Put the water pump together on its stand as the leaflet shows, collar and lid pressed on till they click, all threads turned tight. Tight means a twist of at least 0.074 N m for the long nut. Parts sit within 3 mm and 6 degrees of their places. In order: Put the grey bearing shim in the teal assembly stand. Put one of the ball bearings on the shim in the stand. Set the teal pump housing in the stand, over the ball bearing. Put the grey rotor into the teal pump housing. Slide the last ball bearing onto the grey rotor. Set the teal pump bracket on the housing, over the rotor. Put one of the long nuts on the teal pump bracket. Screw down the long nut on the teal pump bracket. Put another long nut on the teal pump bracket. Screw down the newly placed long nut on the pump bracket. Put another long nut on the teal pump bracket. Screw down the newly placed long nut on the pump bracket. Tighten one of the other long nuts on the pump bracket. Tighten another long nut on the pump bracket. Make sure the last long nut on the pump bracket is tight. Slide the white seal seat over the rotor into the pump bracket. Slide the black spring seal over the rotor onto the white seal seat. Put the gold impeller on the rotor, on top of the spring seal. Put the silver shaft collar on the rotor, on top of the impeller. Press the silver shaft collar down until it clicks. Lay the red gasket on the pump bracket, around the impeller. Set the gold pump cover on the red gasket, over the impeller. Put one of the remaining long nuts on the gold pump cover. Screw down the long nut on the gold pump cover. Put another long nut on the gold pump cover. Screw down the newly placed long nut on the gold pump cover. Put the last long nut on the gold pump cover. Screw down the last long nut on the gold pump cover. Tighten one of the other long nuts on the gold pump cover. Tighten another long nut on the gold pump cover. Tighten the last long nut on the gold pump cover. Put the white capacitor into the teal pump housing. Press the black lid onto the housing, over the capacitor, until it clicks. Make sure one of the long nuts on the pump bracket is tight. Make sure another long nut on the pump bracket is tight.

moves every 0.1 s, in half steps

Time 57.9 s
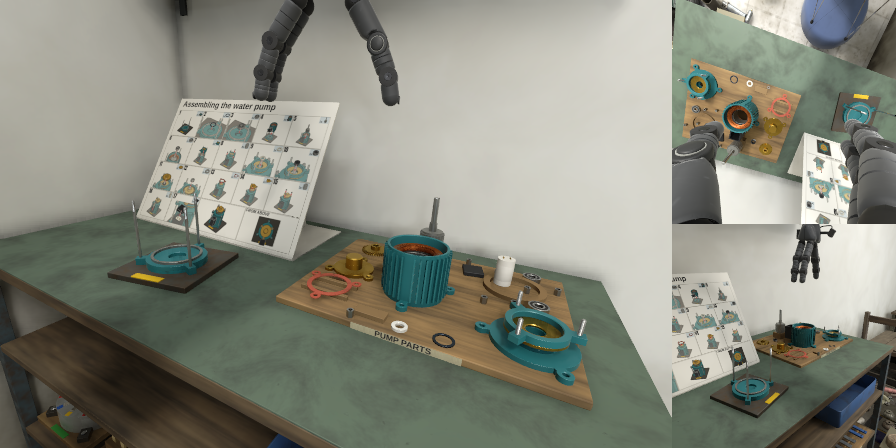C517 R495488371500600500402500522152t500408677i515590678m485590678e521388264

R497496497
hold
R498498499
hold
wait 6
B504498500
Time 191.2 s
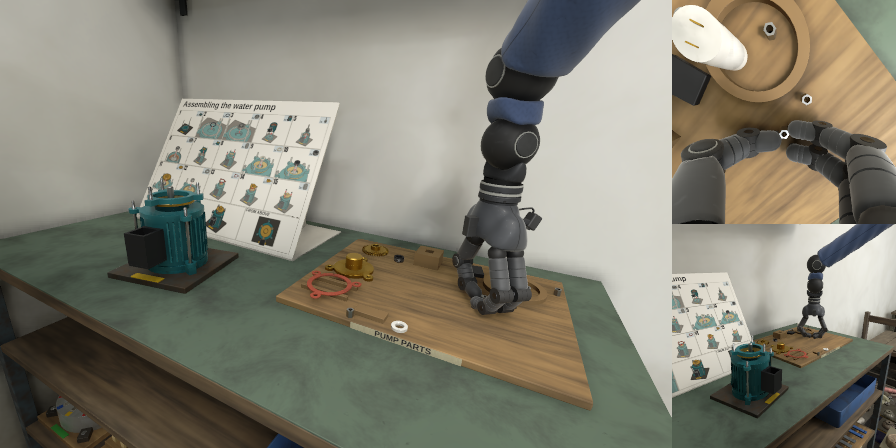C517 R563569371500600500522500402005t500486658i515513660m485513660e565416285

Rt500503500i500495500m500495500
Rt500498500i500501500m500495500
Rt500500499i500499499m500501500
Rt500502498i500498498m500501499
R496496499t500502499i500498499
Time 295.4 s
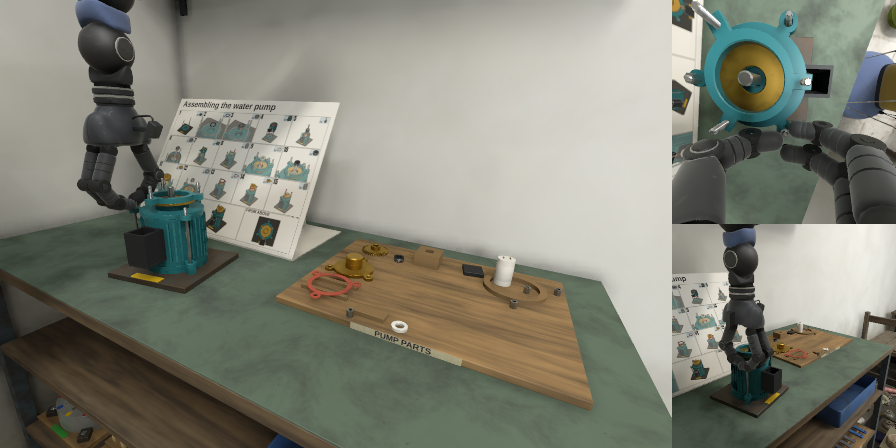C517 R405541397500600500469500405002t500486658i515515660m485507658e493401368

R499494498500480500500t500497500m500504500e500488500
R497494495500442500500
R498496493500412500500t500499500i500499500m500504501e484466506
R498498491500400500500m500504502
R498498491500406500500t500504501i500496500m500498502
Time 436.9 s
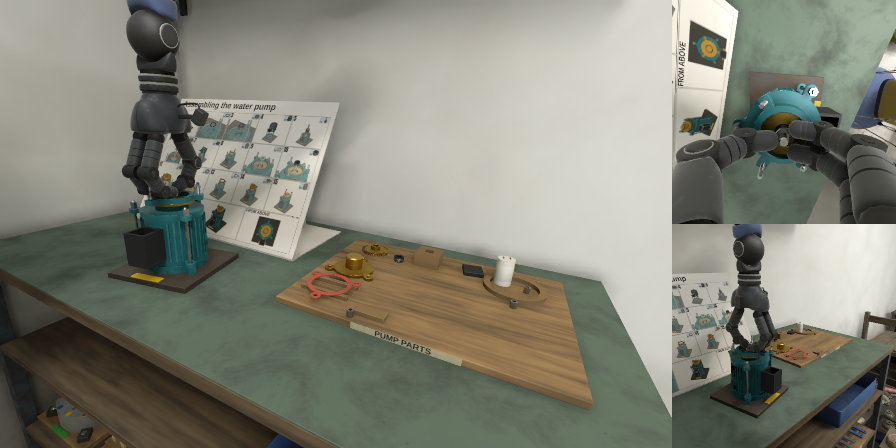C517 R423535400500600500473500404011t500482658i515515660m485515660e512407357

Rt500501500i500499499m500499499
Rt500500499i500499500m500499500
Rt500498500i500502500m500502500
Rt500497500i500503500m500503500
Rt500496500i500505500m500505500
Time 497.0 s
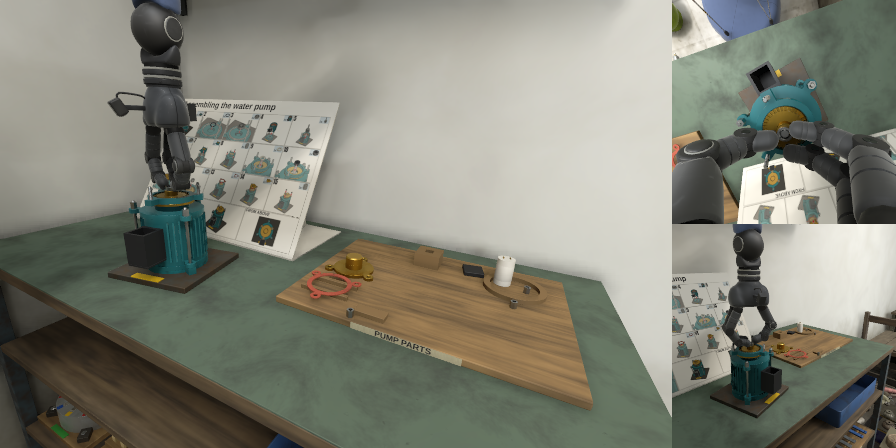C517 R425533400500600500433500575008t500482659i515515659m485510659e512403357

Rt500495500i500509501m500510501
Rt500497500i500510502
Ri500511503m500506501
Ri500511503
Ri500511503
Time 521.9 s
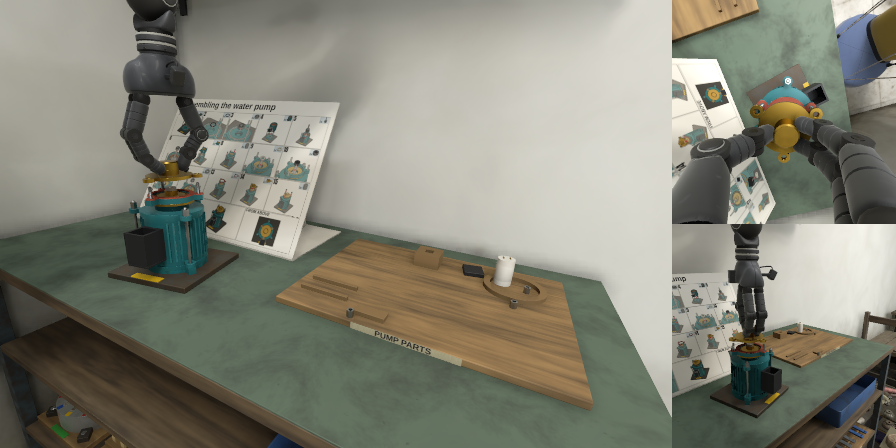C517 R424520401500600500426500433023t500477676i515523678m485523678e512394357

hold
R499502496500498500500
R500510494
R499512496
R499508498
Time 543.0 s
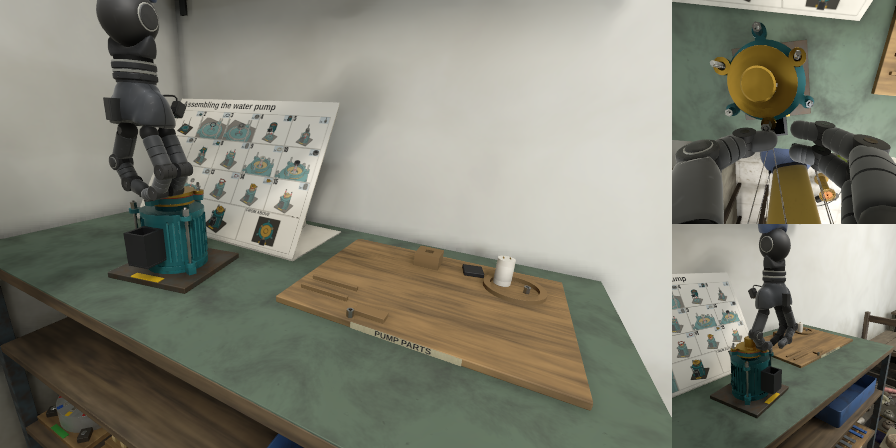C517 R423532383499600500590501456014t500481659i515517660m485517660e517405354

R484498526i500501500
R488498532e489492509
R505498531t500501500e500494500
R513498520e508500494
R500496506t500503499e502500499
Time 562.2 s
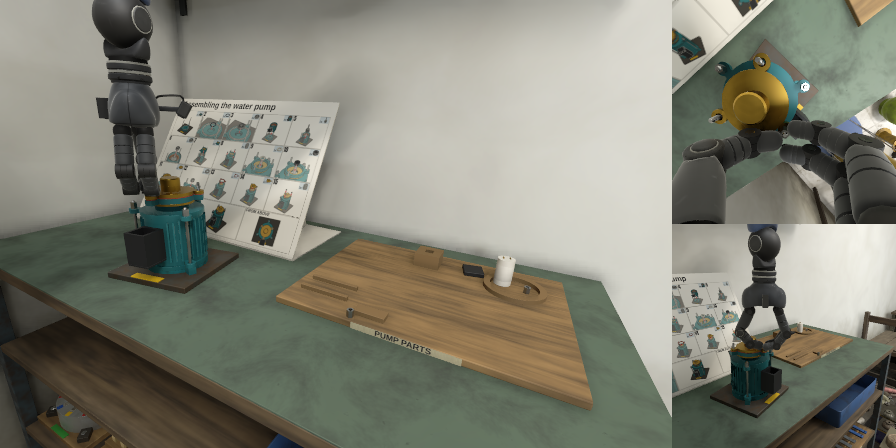C517 R418532388500600500537500407001t500486658i515513661m485506658e513407357

R499494498t500497500i500503500m500504500
Rt500498500
Rm500504500
R496498499i500500499m500504501
Ri500499499m500504502
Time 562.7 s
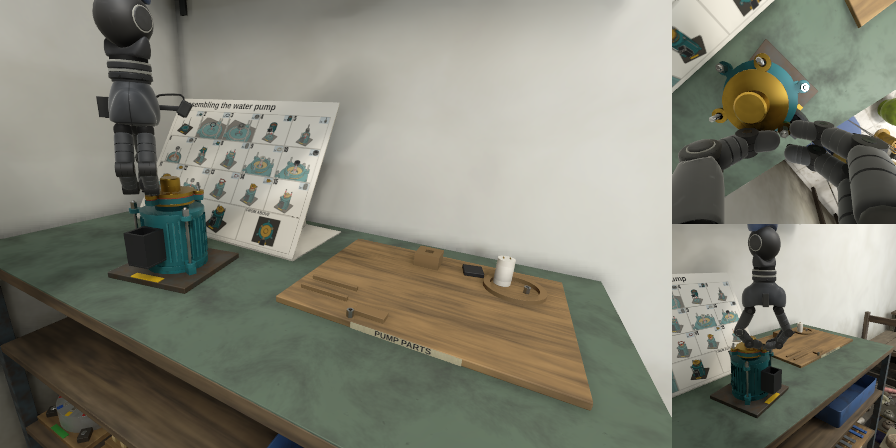C517 R418532388499600500538500408007t500484658i515516660m485512658e513407357

Rm500503502
R498498499500496500500
R499498496500466500500
R500496494500428500500
R500496494500408500500
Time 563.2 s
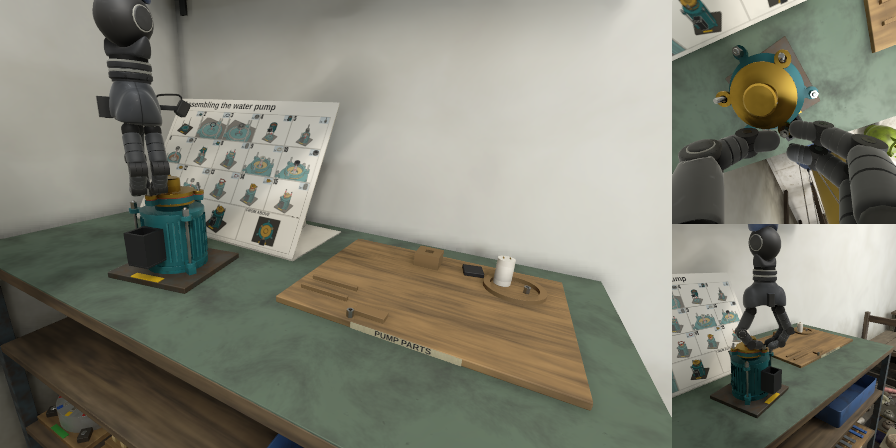C517 R419532387499600500568500427008t500484658i515515660m485514660e513405357

R502498494500402500500e499476502
R504498495500404500500m500501500
R505496497502406501500
R505498497500406500500
R505498497500406500500t500501500i500499500m500499500e498472501
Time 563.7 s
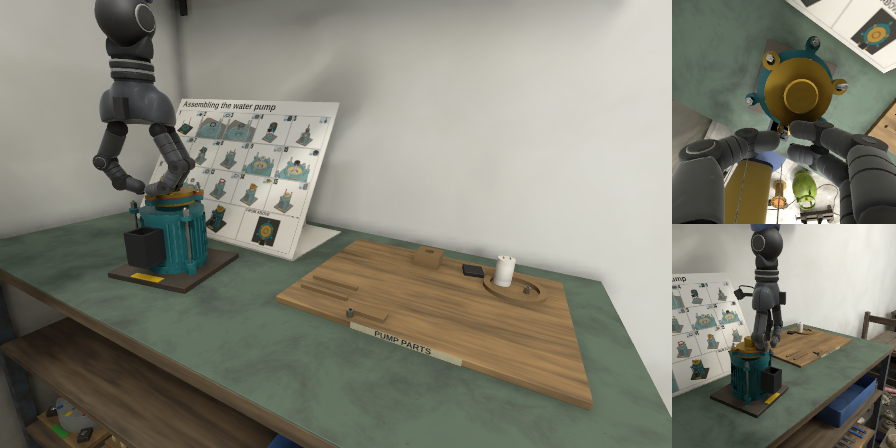C517 R420532387500600500600500508009t500483658i515515660m485515660e512399358

R502498499500432500500t500505500i500495500m500495500
R498500499500472500500
Rt500501500i500495500m500495500
Rt500498500i500500499m500495500
R496498499500526500500t500501499i500497498m500499499
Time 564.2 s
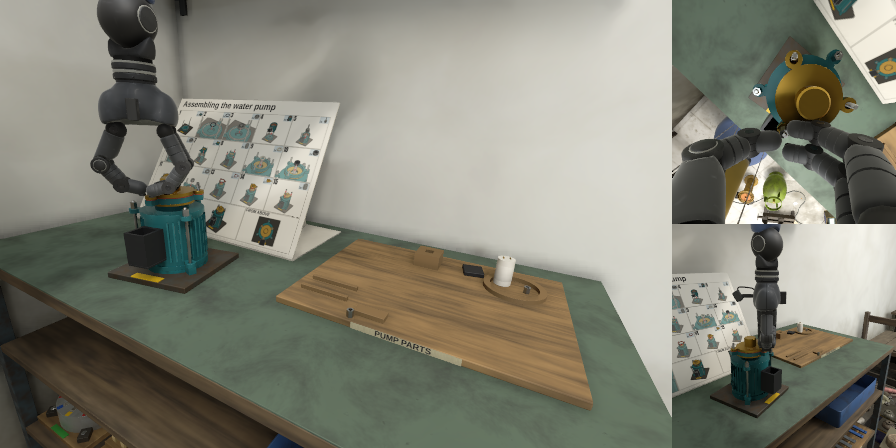C517 R421532387500600500596500527003t500485658i515513660m485508660e511396358

R492498498500564500500t500505497i500495497m500498498
R490498497501588498500t500509496i500493497m500497497
R492500498501594498500
R492498500500594500500i500492496m500497498e507524496
R494500500500596500500t500507496m500498499
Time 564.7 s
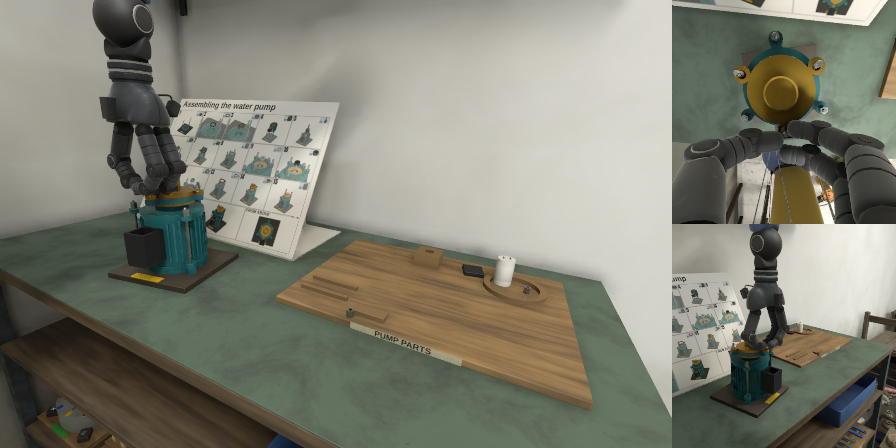C517 R419532387500600500585500448000t500488658i515513661m485505657e512402357

R494500500500598500500i500490496
R493500502500598500500m500499500
R494500500500578500500t500504498i500495498e503520497
R496500499501540498500t500501500i500499500m500501500
R497498497t500499500i500501500m500502500
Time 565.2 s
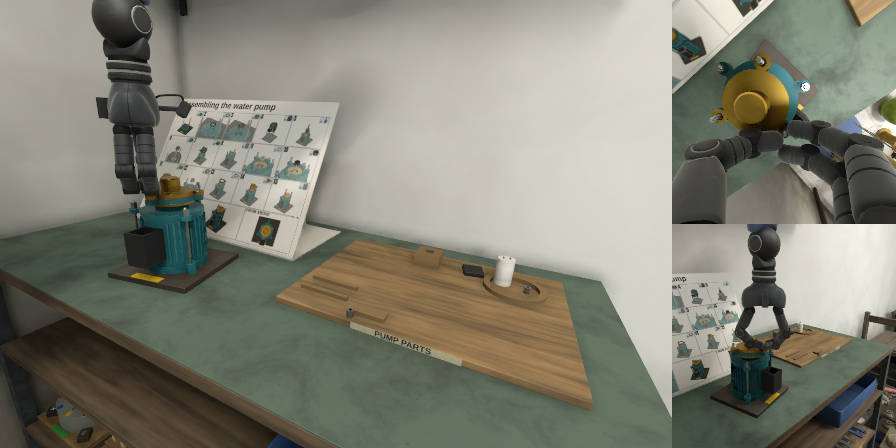C517 R418532388500600500537500407000t500487658i515513661m485504656e512407357

R497496497500498500500t500497500i500503500m500504500
R499494496500478500500t500496499i500503499m500504500
R502496494500442500500
R502498494500416500500t500499500i500500499m500505501
R502498494500406500500t500500501m500505503e501476502
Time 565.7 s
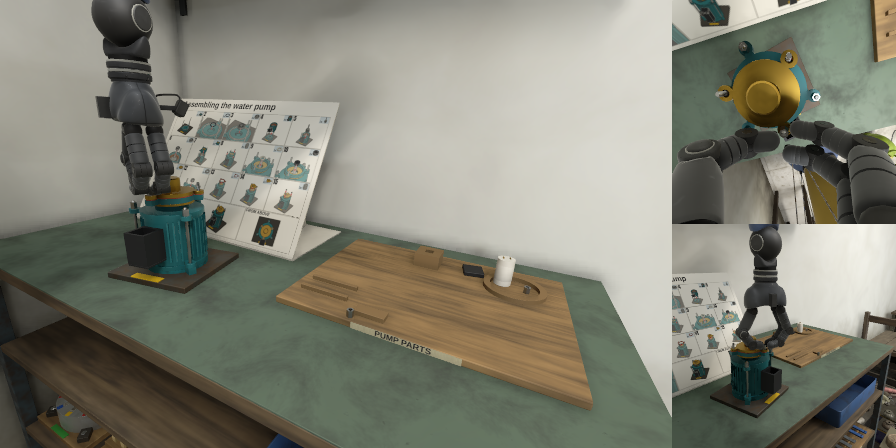C517 R419532387500600500575500433007t500484658i515516660m485510657e513405357

R502498494500404500500m500505503
R503496497500406500500
R505496497500406500500m500502501
R504496499500406500500e500474500
R504498499500414500500t500505500i500495500m500496500
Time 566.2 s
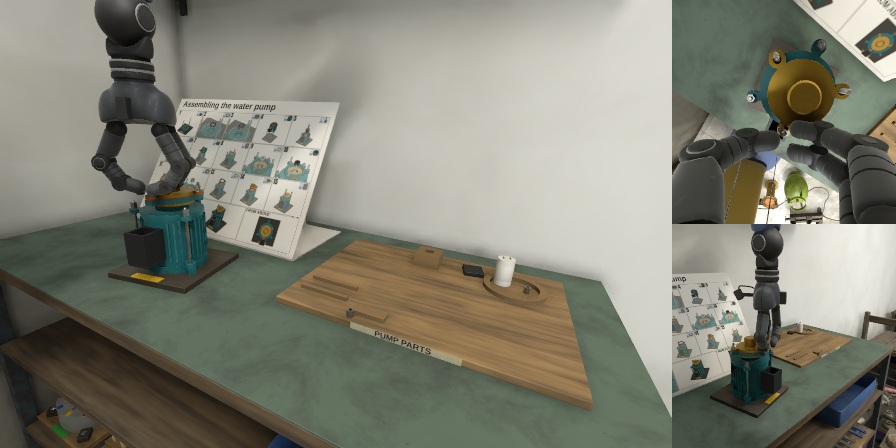C517 R420532387500600500599500516008t500484658i515515660m485514660e511398358

R500500500500450500500
R499502498t500505500i500495500m500495500
Rt500499500i500500499m500496501
R498500499500512500500t500501499i500498499m500500499
R494500498500548500500t500504496i500495497m500499498
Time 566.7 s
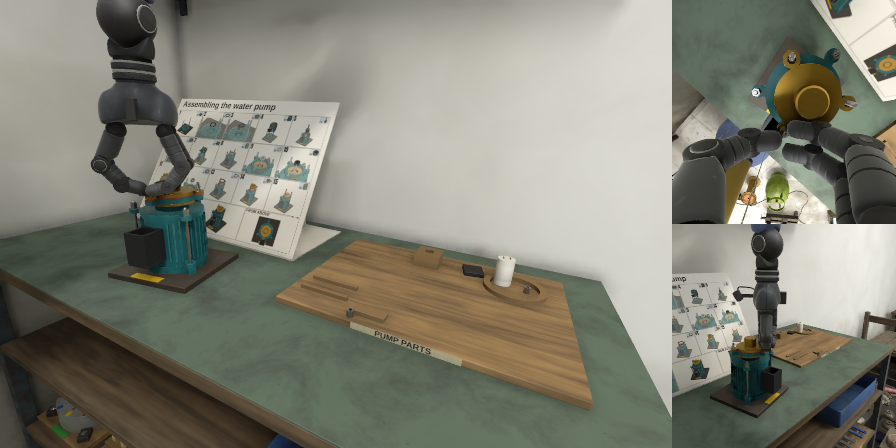C517 R420532387500600500597500522002t500486659i515513660m485509659e511397358

R492500498500582500500t500508495i500493497m500497497
R492500498500596500500m500496498e507526498
R492498500500596500500t500508496i500493497
R491498502500596500500
R493498502500588500500t500505497i500494497
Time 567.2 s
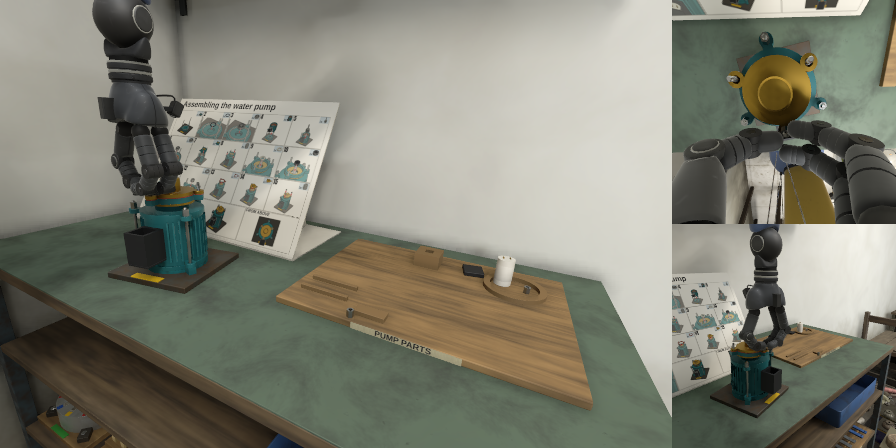C517 R419532387499600500579501439000t500488658i515513660m485505657e513404357

R496498501500552500500t500501499i500498499
Rt500499500i500501500m500502500
R497496497t500497500i500502500m500503500
R497496497501498498500t500497500i500503500m500504501
R499496498
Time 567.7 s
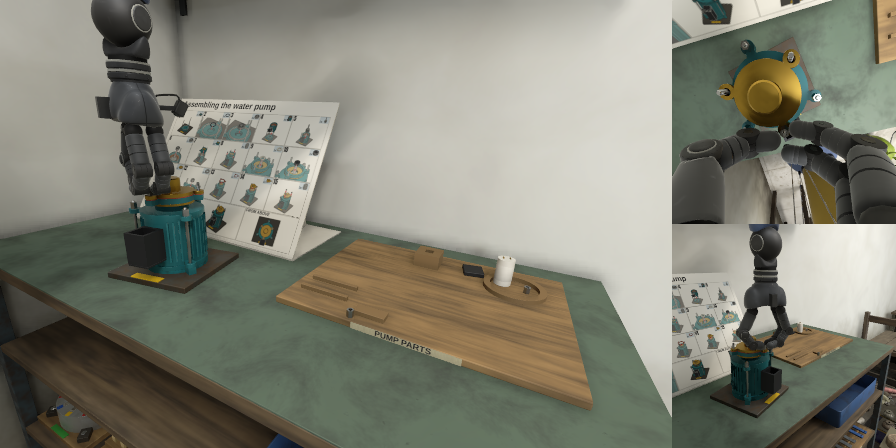C517 R419532387500600500570500429005t500484658i515515660m485508657e513405357

Ri500501500m500504501
Ri500499500m500505501
Ri500499500m500505502
Rt500497501i500502500m500506502
R496496499
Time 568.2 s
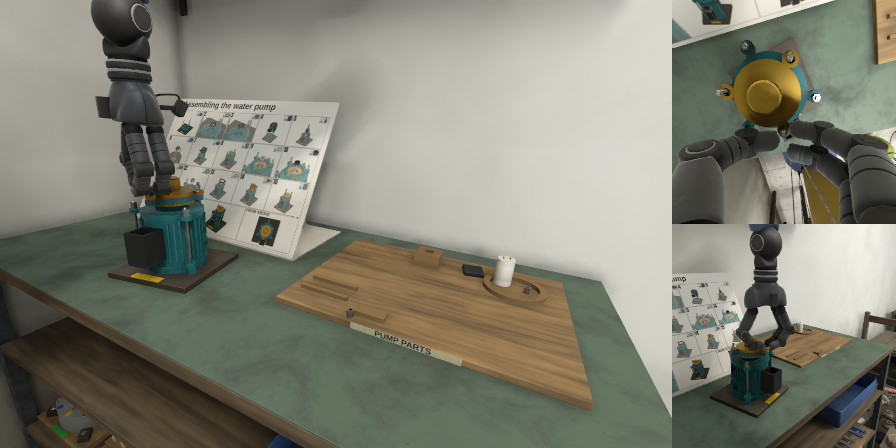C517 R419532387500600500570500429010t500483659i515516660m485515660e513405357

hold
Rt500499500
R502492499500504500500
R519468493500520500500
R542448485500544500500e550472465
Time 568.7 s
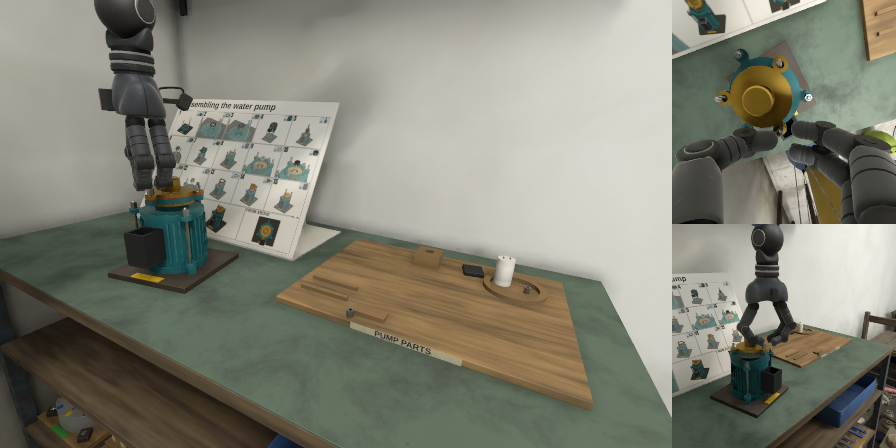C517 R422528386500600500562500421013t500481659i515517660m485517660e515404355

R572456475500574500500e573480442
R595480470500596500500
R604510464498606499500
R606530467498608499500
R603540468500608500500e566492426
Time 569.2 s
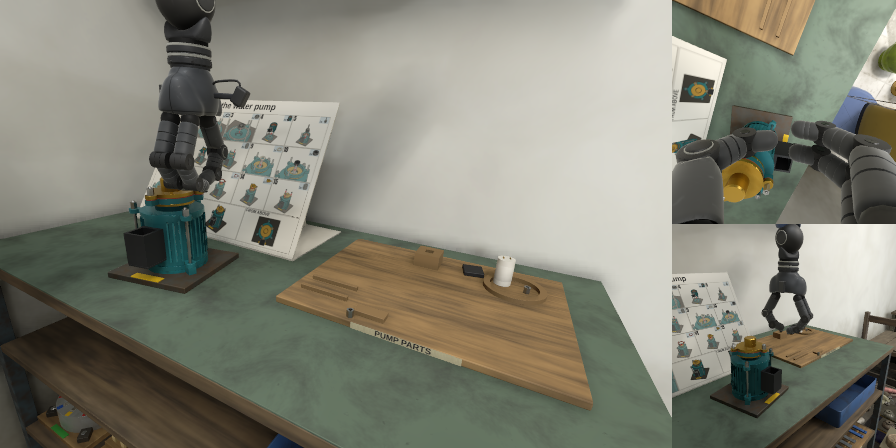C517 R448528378499600500475500403013t500481659i515517660m485517660e536405336

R602542466501608498500e562492424
R601540467501606498500e565520413
R603546464500606500500e566538403
R604548464500606500500e560534403
R606550465500608500500e554532403
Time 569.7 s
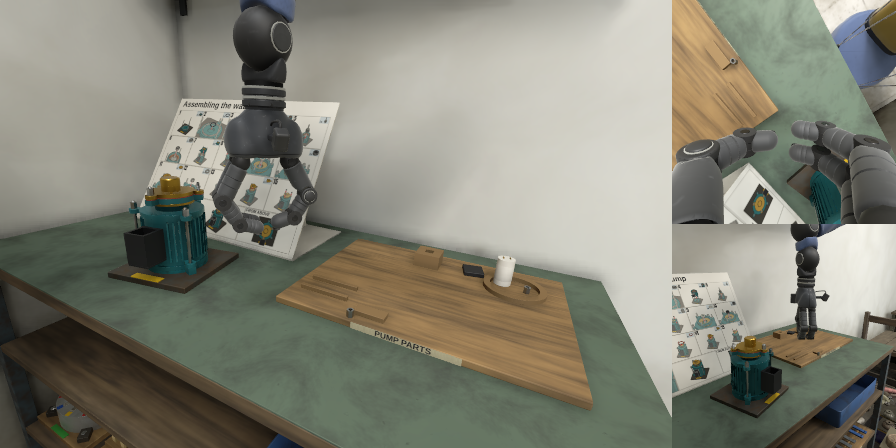C517 R477541369500600500405500470013t500481659i515517660m485517660e553409313

R603548468501608498500
R601550467501606498500
R602556466501606498500e534532414
R596558466500600500500
R574554476500578500500
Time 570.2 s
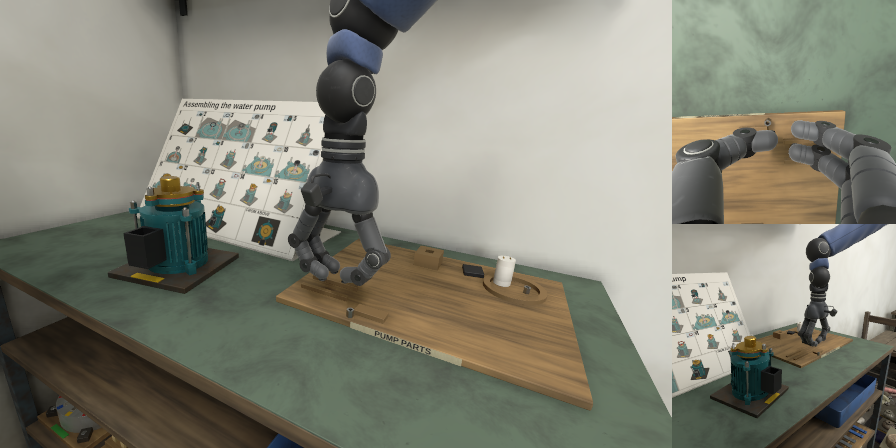C517 R505557360500600499422500562013t500481659i515517660m485517660e563417290

R549544483501550498500
R521524494502524499500
hold
hold
R497496497
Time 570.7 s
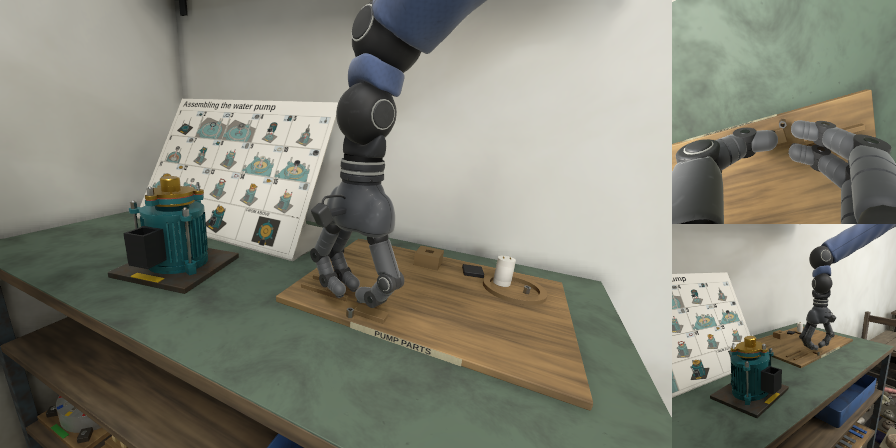C517 R509562359500600500433500574013t500481659i515517660m485517660e564420285

hold
hold
R492508491
R480524482
R479532479
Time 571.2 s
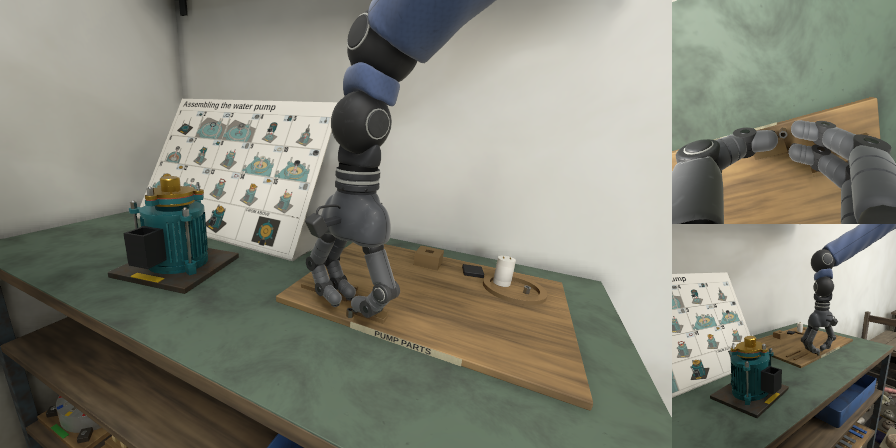C517 R507566357500600500432500574013t500481659i515517660m485517660e564422285

R489528488
R497516497
hold
hold
Rt500506500i500495500m500495500
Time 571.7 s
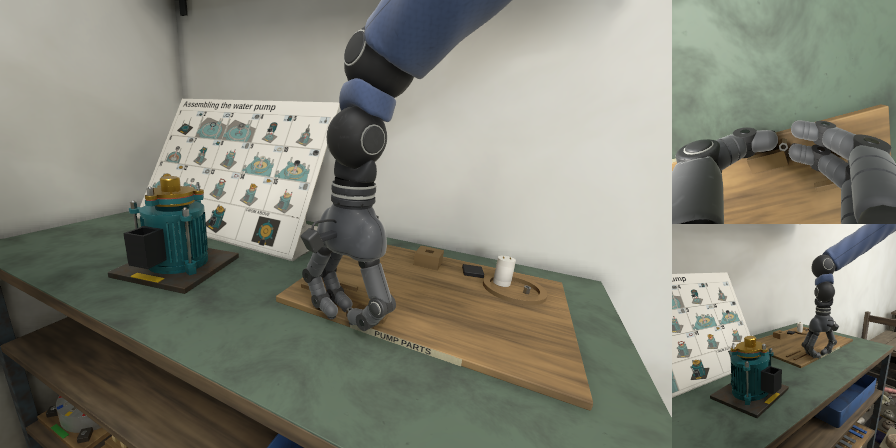C517 R507569356500600500432500574013t500481659i515517660m485517660e563424285

hold
Ri500495500m500495500
R498498499t500504500i500495500m500495500
Rt500499500i500495500m500500499
Rt500499499i500500499m500499499
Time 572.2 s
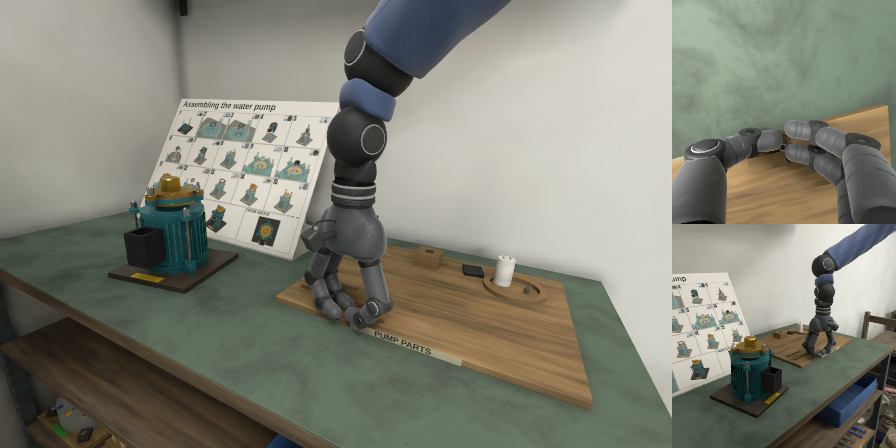C517 R507569356500600500432500574002t500486659i515509660m485513660e563424285

Rt500501498i500500499m500497499
Rt500503498i500500499m500497499
Rt500502499m500498499
R497492497
R496486499
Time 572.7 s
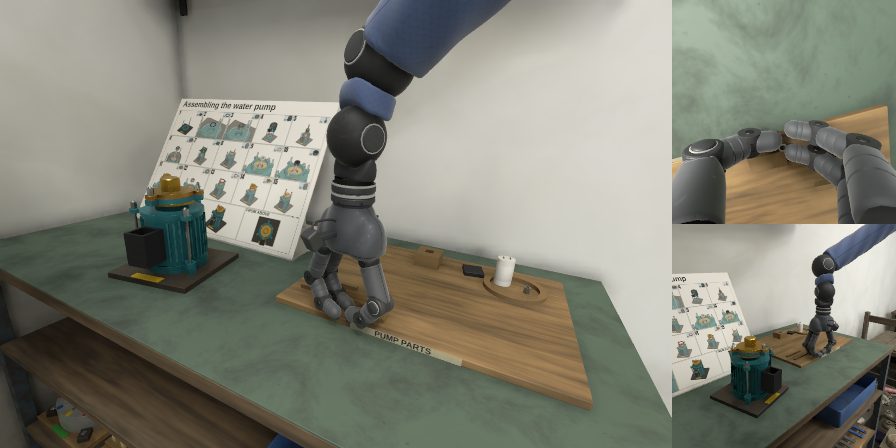C517 R507569356500600500432500574002t500486658i515510659m485512660e564424285

R498478499
R499472498
R499468498
R498470499
R498480501
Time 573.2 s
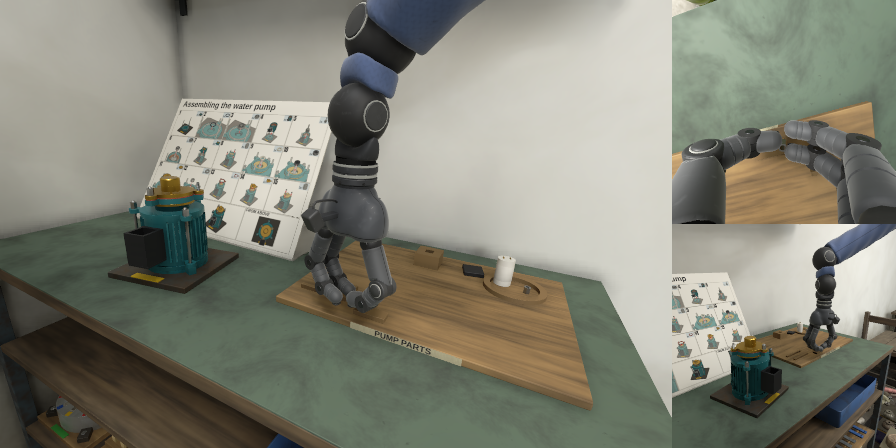C517 R507562356500600500432500574002t500486658i515510659m485512660e565421283

hold
hold
hold
R480482511500476500500
R460466524500448500500
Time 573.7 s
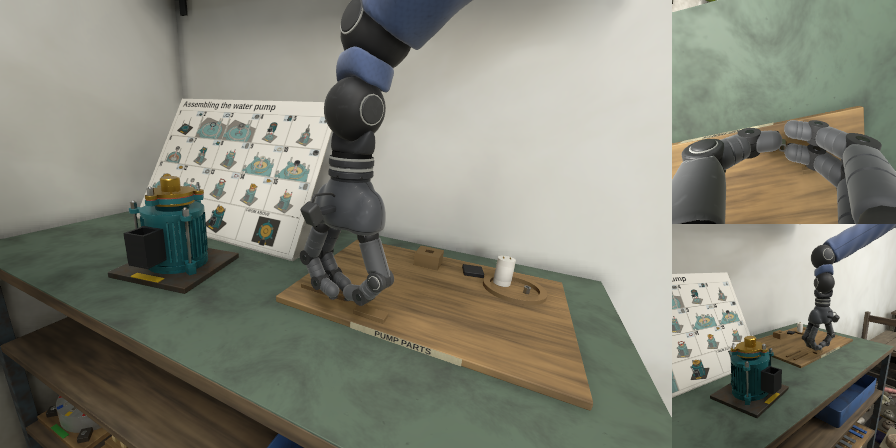C517 R504560358500600500424499565002t500486658i515510659m485512660e564421285

R441454537500422500500e480482559
R431448544498406499500e477476570
R425444549501398498500t500502499m500497499e471472577
R426448547501396498500
R425450549500394500500
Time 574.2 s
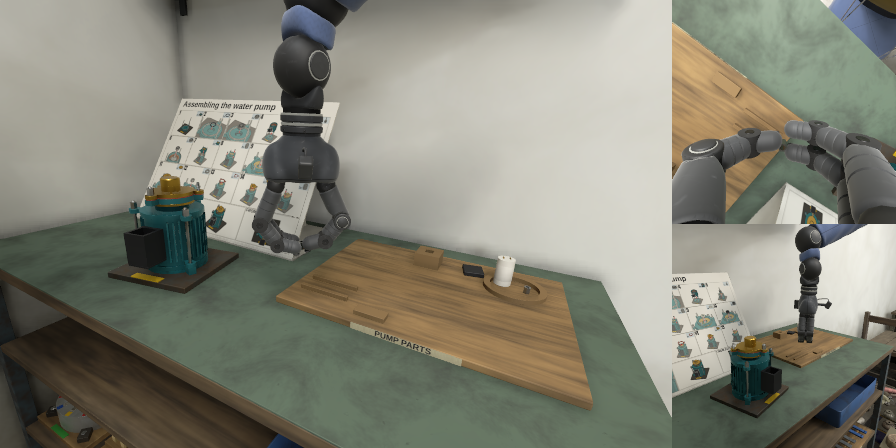C517 R486547371500600501402500479002t500486658i515510659m485512660e558414303

R425452549498394499500e463472577
R425454549498396499500e458466579
R425454551500396500500e455470574
R425456549500396500500e451468573
R426456547500396500500e447464572
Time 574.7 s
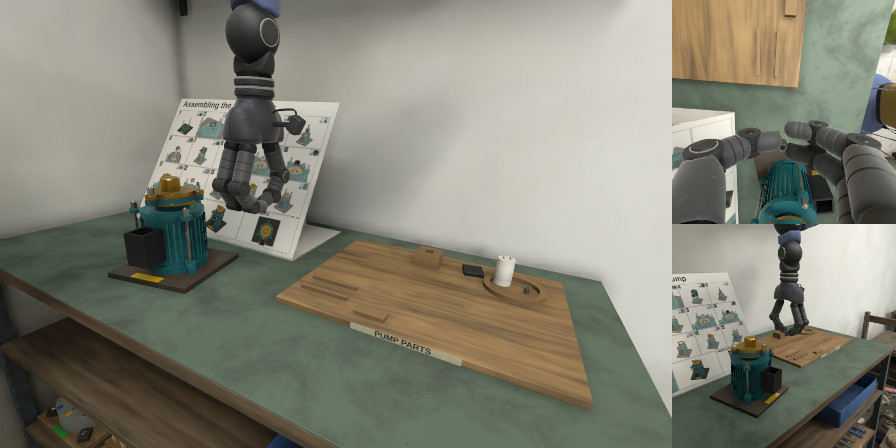C517 R466535384500600500464500407002t500486658i515510659m485512660e546406324

R425456549500394500500
R425458551500396500500
R425462549500396500500e441464564
R425464549500396500500e435462564
R428472547500398500500e437470558
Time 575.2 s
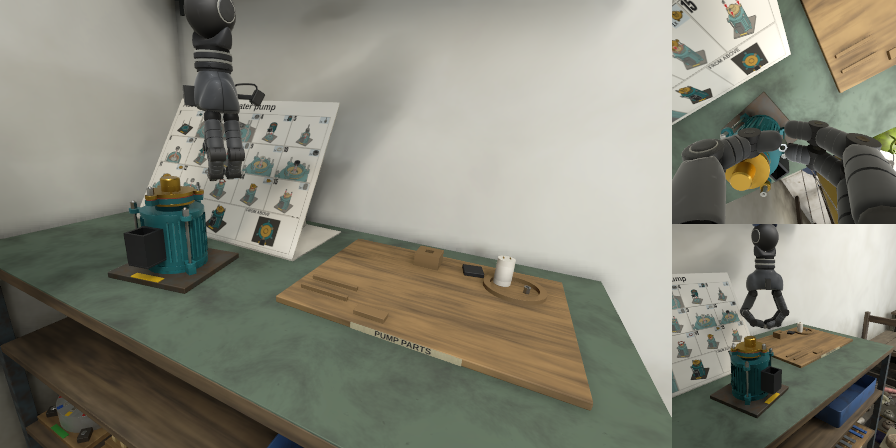C517 R448526397500600500550500413002t500486658i515510659m485512660e529395343

R433484543500406500500e441478551
R449502531500430500500e455494539
R468514518501458502500e472502523
R486512506501480502500e489506509
Re500508500
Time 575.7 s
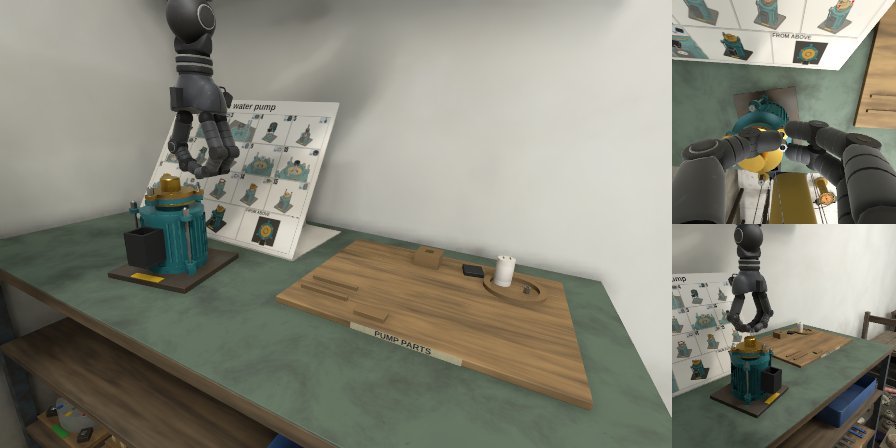C517 R437527405500600499589500453002t500486658i515510659m485512660e518392353

hold
hold
hold
hold
R494504500
